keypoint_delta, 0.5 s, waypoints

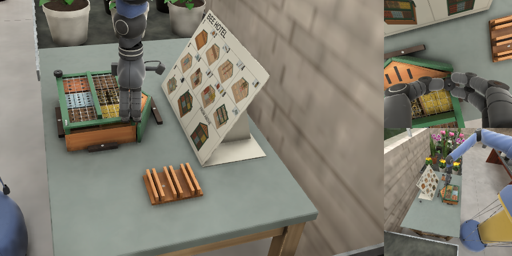R -114 665 938, 1 100 0, 2 0 -100, 12, tips 0 -19 157, 15 15 158, -15 16 159. Base. Camera 754, 4 60 80, 100 -7 0

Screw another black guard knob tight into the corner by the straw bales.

R500499498517499480483500520t500509496i500492497m500491497 B500500500
